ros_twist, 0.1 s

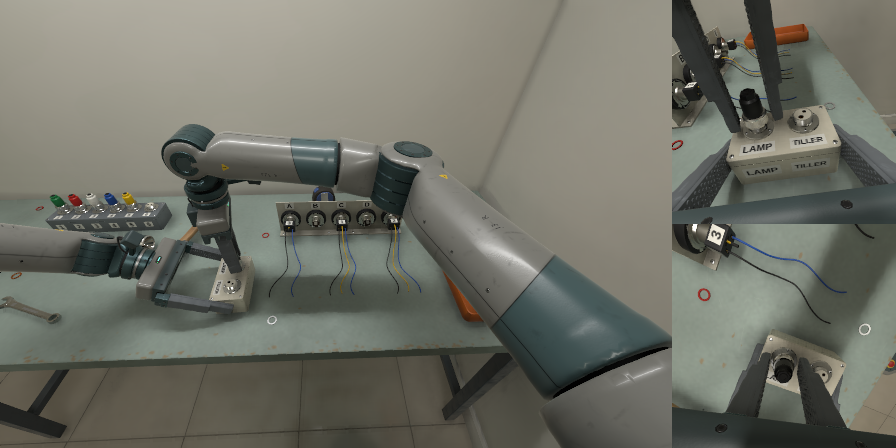R 544 188 875, 0 0 -100, -97 -22 0, 37. L 518 198 828, 1 -88 -47, -100 0 0, 120. Base. Head -5 41. Camera 138 -5 1325, 75 -7 -66, -9 -100 0

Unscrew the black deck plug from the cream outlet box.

right_twist: {linear: {x: 0.000, y: 0.000, z: 0.000}, angular: {x: 0.00, y: 0.00, z: 0.00}}
right_gripper: {position: 0.037}
left_twist: {linear: {x: 0.000, y: 0.000, z: 0.000}, angular: {x: 0.00, y: 0.00, z: 0.00}}
left_gripper: {position: 0.110}
cmd_vel: {linear: {x: 0.000, y: 0.000}, angular: {z: 0.00}}
head: {pan: 0.00, tilt: 0.00}
